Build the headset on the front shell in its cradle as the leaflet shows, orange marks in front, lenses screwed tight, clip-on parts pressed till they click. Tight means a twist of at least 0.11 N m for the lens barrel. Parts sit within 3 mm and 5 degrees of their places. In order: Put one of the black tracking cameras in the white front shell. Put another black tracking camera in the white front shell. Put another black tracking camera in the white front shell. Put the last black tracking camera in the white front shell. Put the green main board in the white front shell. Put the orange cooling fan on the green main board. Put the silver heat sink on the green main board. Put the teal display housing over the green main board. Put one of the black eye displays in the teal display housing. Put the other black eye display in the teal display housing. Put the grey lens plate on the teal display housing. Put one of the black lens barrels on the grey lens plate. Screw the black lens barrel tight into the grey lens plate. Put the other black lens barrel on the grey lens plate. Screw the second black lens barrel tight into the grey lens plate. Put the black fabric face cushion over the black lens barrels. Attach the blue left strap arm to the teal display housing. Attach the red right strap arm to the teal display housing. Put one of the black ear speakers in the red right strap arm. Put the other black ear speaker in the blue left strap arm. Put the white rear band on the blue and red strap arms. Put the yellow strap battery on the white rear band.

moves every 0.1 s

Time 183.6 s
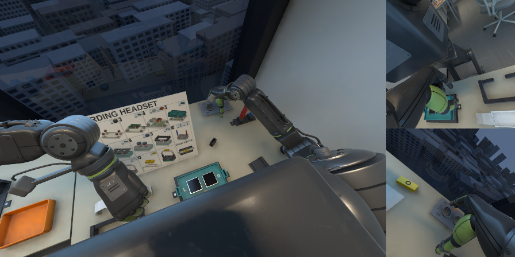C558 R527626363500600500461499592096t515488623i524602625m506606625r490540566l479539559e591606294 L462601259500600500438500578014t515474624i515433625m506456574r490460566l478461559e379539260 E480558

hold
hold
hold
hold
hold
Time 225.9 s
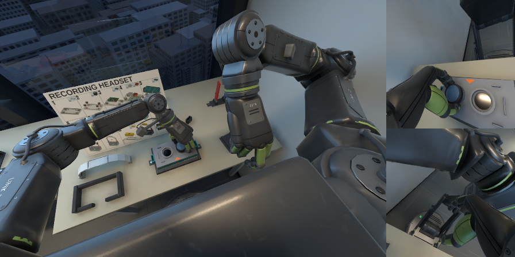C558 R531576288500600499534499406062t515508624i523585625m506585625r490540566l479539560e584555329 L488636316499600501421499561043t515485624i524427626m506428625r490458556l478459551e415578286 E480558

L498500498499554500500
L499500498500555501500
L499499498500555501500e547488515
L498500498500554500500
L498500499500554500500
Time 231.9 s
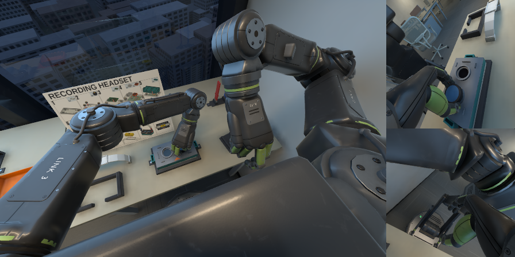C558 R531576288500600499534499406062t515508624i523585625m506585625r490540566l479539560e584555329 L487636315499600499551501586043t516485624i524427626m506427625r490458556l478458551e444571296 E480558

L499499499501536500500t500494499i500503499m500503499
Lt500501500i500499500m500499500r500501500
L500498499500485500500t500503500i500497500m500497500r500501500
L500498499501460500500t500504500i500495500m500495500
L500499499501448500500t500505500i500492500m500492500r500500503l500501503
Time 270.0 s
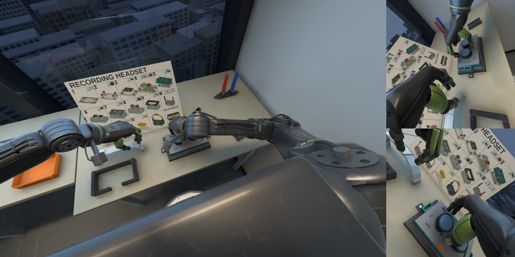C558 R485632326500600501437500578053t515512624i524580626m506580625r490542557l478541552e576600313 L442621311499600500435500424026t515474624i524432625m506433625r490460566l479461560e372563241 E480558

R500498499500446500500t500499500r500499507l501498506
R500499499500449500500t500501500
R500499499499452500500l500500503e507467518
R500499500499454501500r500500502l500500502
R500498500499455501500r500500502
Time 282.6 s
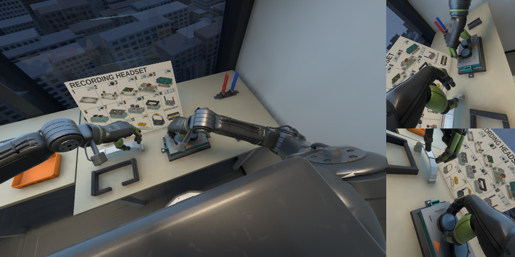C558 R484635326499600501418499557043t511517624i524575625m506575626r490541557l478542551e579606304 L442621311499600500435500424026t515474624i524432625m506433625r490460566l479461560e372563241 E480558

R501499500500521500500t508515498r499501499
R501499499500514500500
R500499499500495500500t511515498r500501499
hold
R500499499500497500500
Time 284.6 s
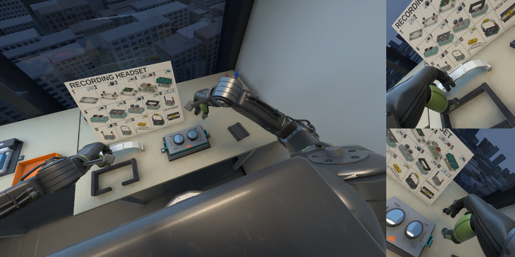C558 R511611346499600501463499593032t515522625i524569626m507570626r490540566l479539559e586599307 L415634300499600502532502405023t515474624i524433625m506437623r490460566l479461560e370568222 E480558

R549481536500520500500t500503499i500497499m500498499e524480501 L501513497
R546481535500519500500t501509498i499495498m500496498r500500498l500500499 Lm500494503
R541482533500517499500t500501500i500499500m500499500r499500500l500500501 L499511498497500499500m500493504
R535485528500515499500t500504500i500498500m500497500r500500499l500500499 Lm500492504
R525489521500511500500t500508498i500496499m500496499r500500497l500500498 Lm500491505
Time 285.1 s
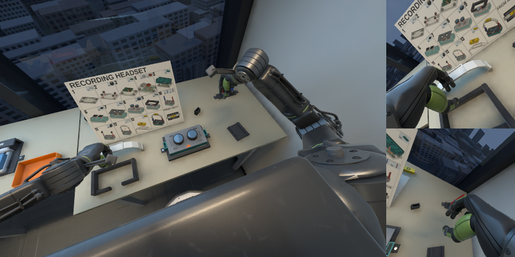C558 R534602363499600501495499600022t515529624i524565625m507565625r490540565l479539559e595590308 L415634300498600504534504406023t515474624i523434625m506438623r490460566l479461560e370569223 E480558

R516493514500507500500t500498500i500502500m500501500r500500501l500500501 Lm500490505
R507496508500504499500m500503501l500500501 Lm501489505
Ri500504501r500500502 Li501498500m501488504
R498500501 Li500499500m501487504
Lm501486504
hold
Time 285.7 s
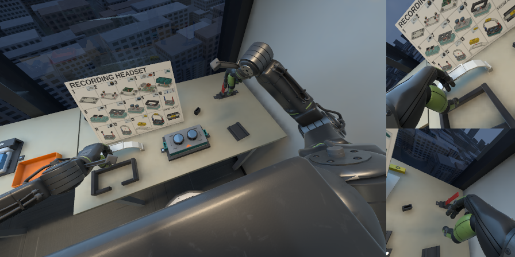C558 R537601366499600501500499600027t515526624i524568625m507567625r490540566l479539559e596589308 L415634300498600504534504406024t515474624i524432625m506436624r490460566l479461560e370569223 E480558

Lm500485505
hold
Lm500484505
R497500503
Lm501484504
R497500502
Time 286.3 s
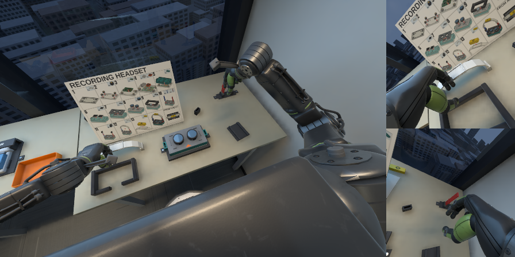C558 R537601367499600501500499600027t515526624i524568625m507567625r490540566l479539559e596589309 L415634300498600504534505406026t515474624i524432625m506432626r490460566l479461560e370569223 E480558

hold
hold
R498500502 L501502495500501500500t500499500i500501500m500494501
L503494491504501502500t500495499i500502500m500502499r500500499l500500499
L503494490510501504500t501490498i500504499m499512496r500500497l500500498
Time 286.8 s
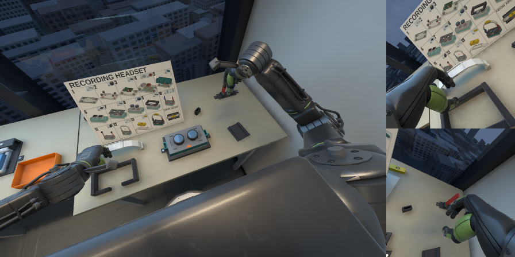C558 R537601366499600500500500600027t515526624i524568625m507567625r490540566l479539559e597589308 L416632297495599510534511406024t515471624i524434625m507429626r490460566l478461560e371569220 E480558

L504499488516500505500t501486496i499506498m499513495l501500497
R501499497 L503506489518500506500t500504501i500499501m500502500r500500501l500500501
L502510492518500506500i500497501
L500512495517500506500
L500511496515501506500m500499500
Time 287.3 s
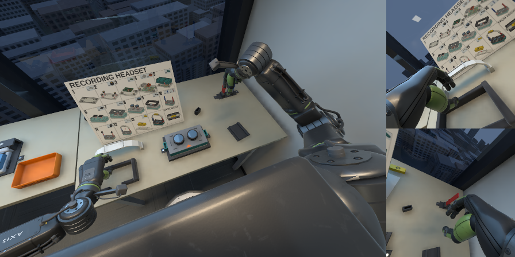C558 R537601366499600500500500600027t515526624i524568625m507567625r490540566l479539559e596589308 L416636295485591538531541414023t515472624i523434625m506434625r490460566l478461560e373574214 E480558

L501508497512501505500
L501505497508500503500l501500500
L501502498505500501500
hold
L500500499
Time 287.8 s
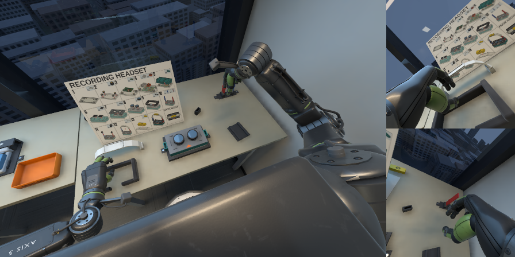C558 R537601366499600500500500600027t515526624i524568625m507567625r490540566l479539559e596589308 L416639294481585550529553420024t515473625i523434625m506434625r490460566l479461560e375578212 E480558

hold
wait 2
L499502501499500500500
L498506503498500500500
L498510505497500499500
L498512505496500499500
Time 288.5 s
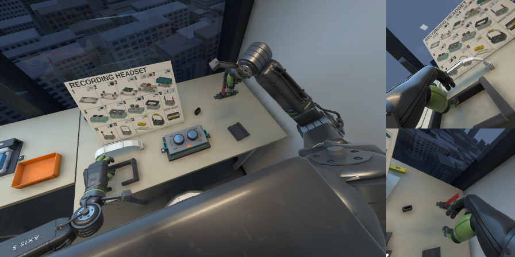C558 R537601366499600500500500600027t515526624i524568625m507567625r490540566l479539559e597589308 L416643296482587547529550418024t515473625i523434625m506434625r490460566l479461560e375579213 E480558

L499511504496500499500
L499511503496500499500
L499508502496500498500
L500506500495500498500e499498506
L501503498493500498500
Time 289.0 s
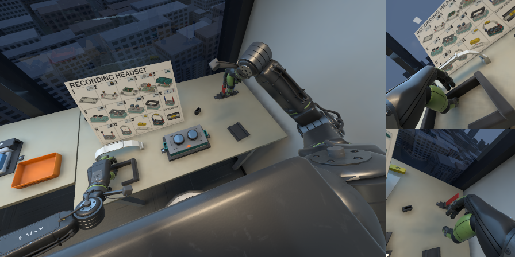C558 R537601366499600500500500600027t515526624i524568625m507567625r490540566l479539559e597589308 L415648297485591539530542414024t515473625i523434625m506434625r490460566l479461560e375580216 E480558

L502501497490500497500
L501500495487500495500
L501499495484500494500
L501499496484500494500
L502500496485500494500t500494500i500505500m500505500
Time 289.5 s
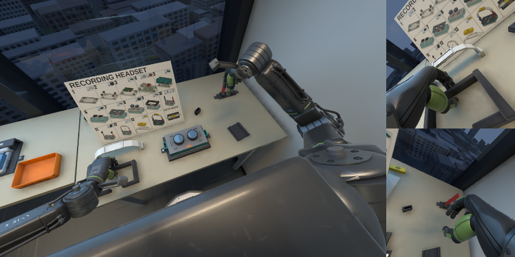C558 R537601366499600500500500600027t515526624i524568625m507567625r490540566l479539559e597589308 L416649294494599513533515407024t515473625i523434625m506434625r490460566l479461560e373576218 E480558

L502499497487500495500
L501499498489500496500i500505500m500505500
L501499498493499498500t500495500i500505500m500505500
Lt500495500i500505500m500505500
L500500499500500500500t499500500i500503500m500501500
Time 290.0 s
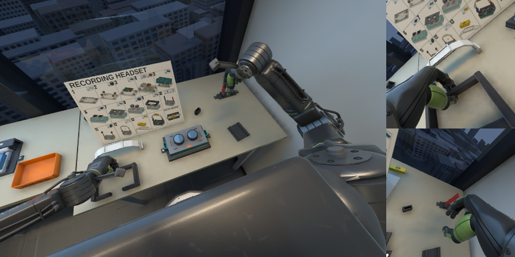C558 R537601366499600500500500600027t515526624i524568625m507567625r490540566l479539559e597589308 L417649293499600500534500406011t515467625i524441626m506441626r490460566l479461560e372574221 E480558

L500500499t500493498i500502499m500502499r500500499l500500499
Lt501486495i499505498m500505497r500500497l500500497
Lt502481493i499507497m499508496
Lt502483494r500500497l501500497
Lt502483494i499509497m499509496r500500497l501499497
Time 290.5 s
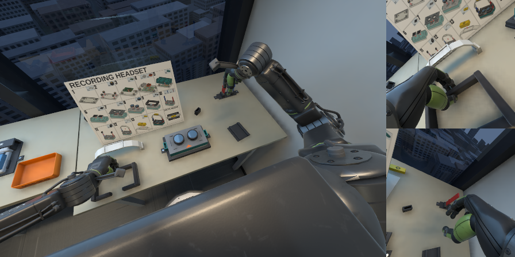C558 R537601366499600500500500600027t515526624i524568625m507567625r490540566l479539559e597589308 L417649293499600500534500406009t515465624i524441625m506441625r490460562l479461556e372574221 E480558

L500497499r500500497
L500486499i498509497r500500497l500500498
L501471501r500499497l500500498
L508456504e495485505
L516448509m500508497r500499498l500499498e497488517
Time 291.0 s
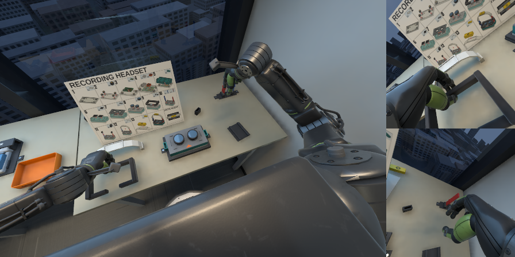C558 R537601366499600500500500600027t515526624i524568625m507567625r490540566l479539559e597589308 L419635294499600500534501406009t515465624i523441625m506441625r490459558l479460553e371569221 E480558

L531455517e503502538
L543468525
L551483530t501483494r499499499l500499499
L553493532
L554497532e539520566
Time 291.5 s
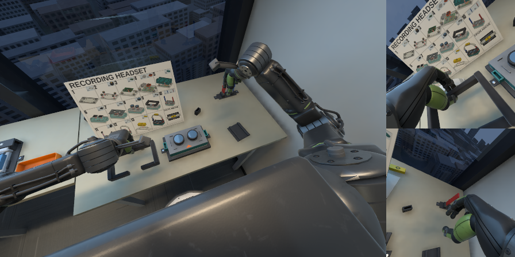C558 R537601366499600500500500600027t515526624i524568625m507567625r490540566l479539559e597589307 L443624309498600500534500406009t515465624i523441625m506441625r490458557l478459551e380578250 E480558

L555498531r500498499e544514561
L555499531e547512553
L554499531e550509546
L553499531500500499500e551505540
L553500531e551503534
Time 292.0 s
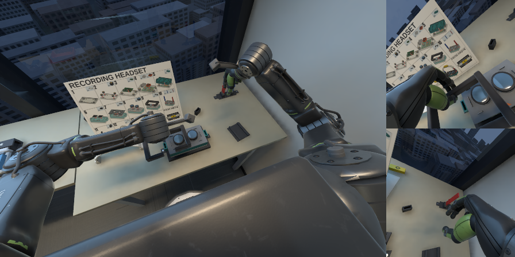C558 R537601366499600500500500600027t515526624i524568625m507567625r490540566l479539559e596589307 L473624327499600499534500406009t515465624i523441625m506441625r490457556l478459551e406583278 E480558

L548501528e549501527
L541504524e543501519
L527509516e529503510
L514512507e515505503
L504509502
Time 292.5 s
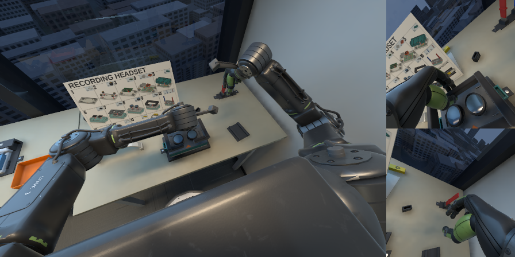C558 R537601366499600500500500600027t515526624i524568625m507567625r490540566l479539559e596589307 L488628336498600499534500406009t515465624i523441625m506441625r490457556l478459551e425585287 E480558

L501504500
hold
hold
hold
hold
hold
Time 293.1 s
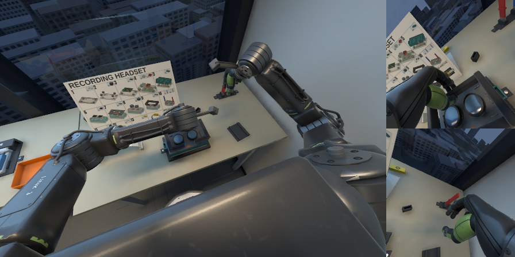C558 R537601366499600500500500600027t515526624i524568625m507567625r490540566l479539559e596589307 L489629337499600500534500406009t515465624i523441625m506441625r490457556l478459551e425585287 E480558

L498499498
hold
hold
hold
L498502501
L497507502500501500500
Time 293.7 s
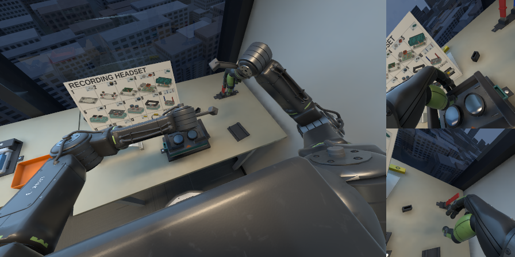C558 R537601366499600500500500600027t515526624i524568625m507567625r490540566l479539559e596589307 L488629337499600500534500406009t515465624i523441625m506441625r490457556l478459551e425585287 E480558

L497509501
L498508499
L499506499
L500505499
L500504499
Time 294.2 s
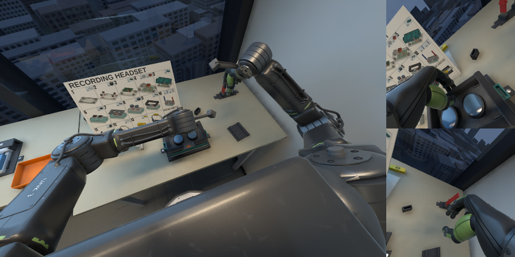C558 R537601366499600500500500600027t515526624i524568625m507567625r490540566l479539559e596589307 L488634337499600500533500406009t515465624i523441625m506441625r490457556l478459551e425587285 E480558

L499504499
hold
L499500498
hold
hold
L499496499
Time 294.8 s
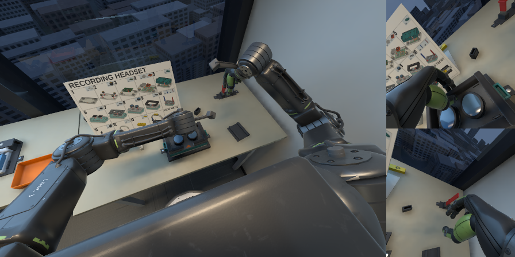C558 R537601366499600500500500600027t515526624i524568625m507567625r490540566l479539559e596589307 L488635337499600500533500406009t515465624i523441625m506441625r490457556l478459551e425588285 E480558

L499493499
L500492498
L500493499
L500495499
hold
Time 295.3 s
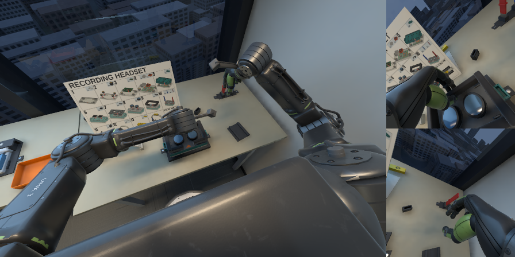C558 R537601366499600500500500600027t515526624i524568625m507567625r490540566l479539559e596589307 L488633337499600500533500406009t515465624i523441625m506441625r490457556l478459551e425587286 E480558

L500498499
hold
L499498499
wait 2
L500499499
L500500499
hold
L499501499
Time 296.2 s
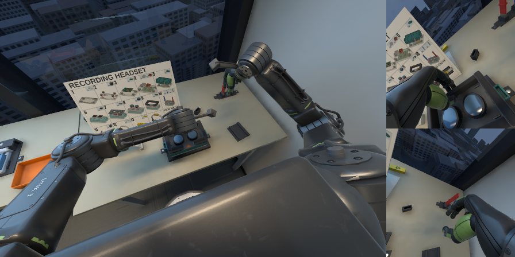C558 R537601366499600500500500600027t515526624i524568625m507567625r490540566l479539559e596589307 L488633337499600500533500406009t515465624i523441625m506441625r490457556l478459551e425587286 E480558

L499502499
L499504499
L499505499
L499504499
L499502499
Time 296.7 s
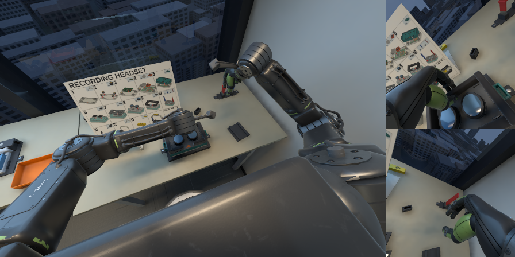C558 R537601366499600500500500600027t515526624i524568625m507567625r490540566l479539559e596589307 L488635338499600500533500406009t515465624i523441625m506441625r490457556l478459551e425588285 E480558

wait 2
Lt500491498i499505499m500505498
Lt500501500i500501500m500501500
Lt500502500i500498500m500498500
L500500498t500504500i500496500m500495500
Lt500505500i500494500m500494500r500501502l500501501
Lr500502505l500501504
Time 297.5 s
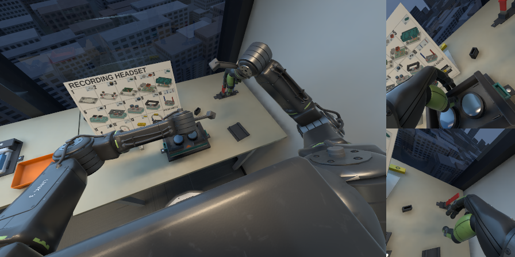C558 R537601366499600500500500600027t515526624i524568625m507567625r490540566l479539559e596589307 L488636337499600500533500406020t515471625i523436626m506436626r490457557l478459552e425588285 E480558

Li500498500r500501504l500501503
Lr500502506l501501505
Lr500501505l501501504
Lr500501505l501501504
L499493499500502500500r500500502e498494503
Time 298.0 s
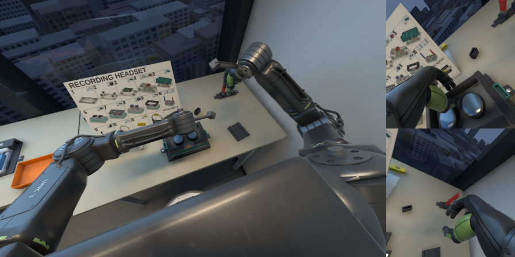C558 R537601366499600500500500600027t515526624i524568625m507567625r490540566l479539559e596589307 L488635337499600500533500406022t515472625i523435626m506434626r490460565l479461559e425588285 E480558

L499483499500505500500r500500501e494488505
L499473499500512500500t500511500i500489500m500489500
L500464499500523499500t500523500i500477500m500477500
L500460499500530499500t500532500i500467500m500469500
L499459498500532500500t500530498i500471498m500470499
